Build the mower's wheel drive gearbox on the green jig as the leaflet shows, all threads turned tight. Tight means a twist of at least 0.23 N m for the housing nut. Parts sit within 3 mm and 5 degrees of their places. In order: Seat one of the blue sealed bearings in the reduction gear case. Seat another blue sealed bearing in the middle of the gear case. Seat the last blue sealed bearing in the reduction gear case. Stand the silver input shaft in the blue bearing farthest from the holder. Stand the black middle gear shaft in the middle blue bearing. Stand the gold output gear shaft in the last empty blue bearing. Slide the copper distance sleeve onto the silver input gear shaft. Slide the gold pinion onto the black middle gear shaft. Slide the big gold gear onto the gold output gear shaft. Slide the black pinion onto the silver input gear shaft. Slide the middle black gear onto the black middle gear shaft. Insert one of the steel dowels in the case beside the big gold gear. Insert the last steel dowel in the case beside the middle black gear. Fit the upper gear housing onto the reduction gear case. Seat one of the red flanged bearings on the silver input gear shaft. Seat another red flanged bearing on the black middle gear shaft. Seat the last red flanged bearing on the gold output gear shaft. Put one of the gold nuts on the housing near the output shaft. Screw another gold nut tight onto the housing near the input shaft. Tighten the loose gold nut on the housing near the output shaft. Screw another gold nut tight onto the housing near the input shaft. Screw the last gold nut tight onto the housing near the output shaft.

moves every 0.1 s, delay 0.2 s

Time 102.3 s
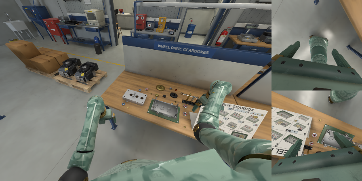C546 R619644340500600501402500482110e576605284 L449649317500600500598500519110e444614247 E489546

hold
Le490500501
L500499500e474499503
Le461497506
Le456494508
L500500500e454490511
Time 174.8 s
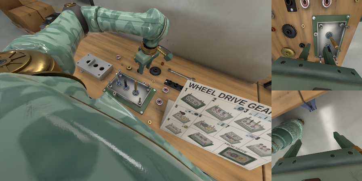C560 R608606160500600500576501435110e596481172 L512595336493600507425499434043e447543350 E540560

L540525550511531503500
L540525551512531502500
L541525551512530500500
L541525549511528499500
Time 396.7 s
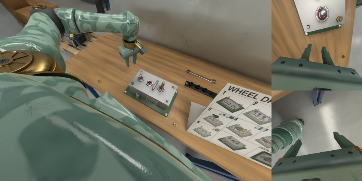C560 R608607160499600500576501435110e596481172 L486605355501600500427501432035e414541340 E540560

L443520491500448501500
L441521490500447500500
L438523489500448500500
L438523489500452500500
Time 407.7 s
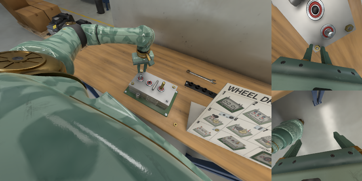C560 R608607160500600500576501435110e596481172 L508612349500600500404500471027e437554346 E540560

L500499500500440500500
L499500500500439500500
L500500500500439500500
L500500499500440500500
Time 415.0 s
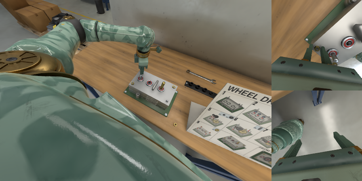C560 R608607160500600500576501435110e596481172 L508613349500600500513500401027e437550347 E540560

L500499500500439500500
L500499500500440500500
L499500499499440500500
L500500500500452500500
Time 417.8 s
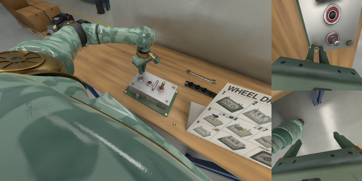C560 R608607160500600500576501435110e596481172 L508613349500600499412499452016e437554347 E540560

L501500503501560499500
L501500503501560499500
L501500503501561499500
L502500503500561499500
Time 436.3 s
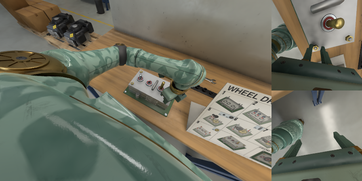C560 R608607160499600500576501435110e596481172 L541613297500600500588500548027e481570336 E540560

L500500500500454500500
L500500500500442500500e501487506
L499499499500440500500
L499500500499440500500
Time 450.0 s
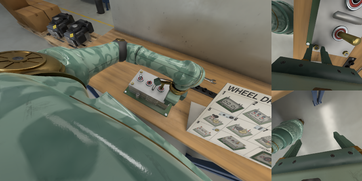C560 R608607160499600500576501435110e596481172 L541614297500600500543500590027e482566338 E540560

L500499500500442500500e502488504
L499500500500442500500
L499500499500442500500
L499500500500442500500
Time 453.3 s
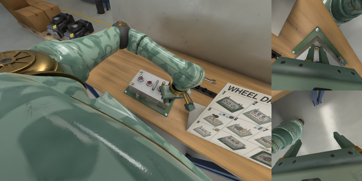C560 R608607160500600500576501435110e596481172 L540614297500600499400500505016e485552342 E540560

L503500502500559499500e497515497
L503500502501559499500
L504500502500559499500
L504500501500559499500
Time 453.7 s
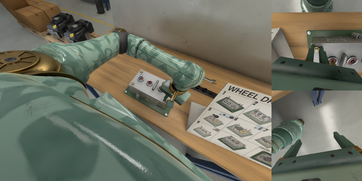C560 R608607160500600500576501435110e597481172 L540614297499600499438500578016e484557341 E540560

L504500501500559498500e497517495
L504500501500559498500e497518494
L505500500500559498500e498517493
L505500500500547498500e499513494
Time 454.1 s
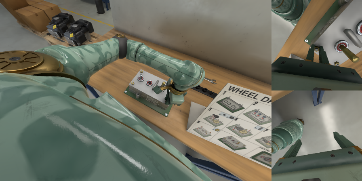C560 R608606160500600500576501435110e596481172 L540613297499600500517501598016e483563339 E540560

L504500500500525499500e499508497
hold
hold
L503500501500501499509
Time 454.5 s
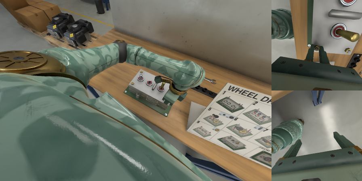C560 R608607160500600500576501435110e596481172 L540614297499600500564501577018e482567338 E540560

hold
hold
hold
hold
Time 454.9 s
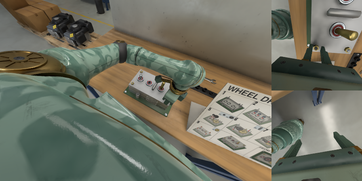C560 R608607160499600500576501435110e596481172 L541613298499600500565501576026e482567337 E540560

hold
L499493499
L497485500500499499500
L487476506500495499500
L474472514500490500500
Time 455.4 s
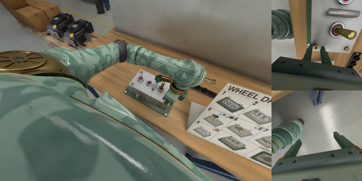C560 R608607160499600500576501435110e596481172 L541612297500600500565500576027e482567337 E540560

L458473522500484501500
L446477529500479501533
L440479533500475501500
L440479535500472501500
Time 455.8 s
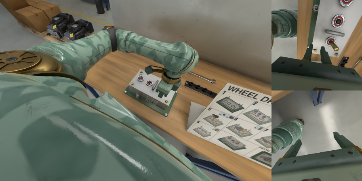C560 R608607160499600500576501435110e596481172 L528601304501600500551500586027e473557344 E540560

L442479539500470501500
L446479544500469501500
L451479549500470501500
L454479552500470501500
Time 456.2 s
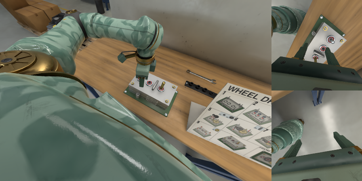C560 R608607160499600501576501435110e596481172 L505592319501600500513500599060e443546349 E540560

L459479555500472501500
L462480557500474501500
L467483553501478501500
L472487546501483501500
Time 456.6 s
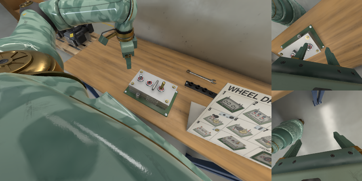C560 R608607160500600501576501435110e596481172 L487584341501600500473501596060e418539342 E540560

L481495532501489501500
L489502518500493500500
L495504508
hold
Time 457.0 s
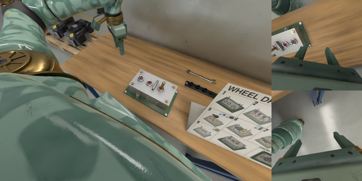C560 R608606160500600500576501435110e596481172 L477580357500600500453500588060e410536337 E540560

hold
hold
hold
hold
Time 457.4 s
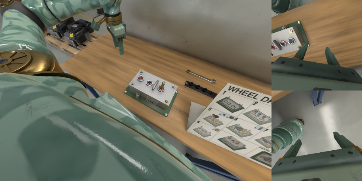C560 R608607160500600500576501435110e596481172 L477581358501600500451500587060e409537337 E540560

hold
hold
hold
hold
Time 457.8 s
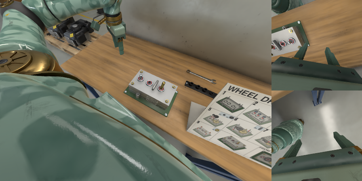C560 R608607160500600500576501435110e596481172 L477581358500600500451500587060e409537337 E540560

hold
hold
hold
hold
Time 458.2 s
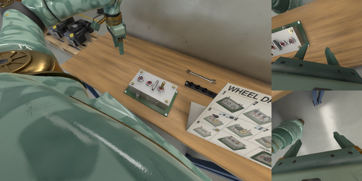C560 R608607160500600500576501435110e596481172 L477581358500600500451500587060e409537337 E540560

done
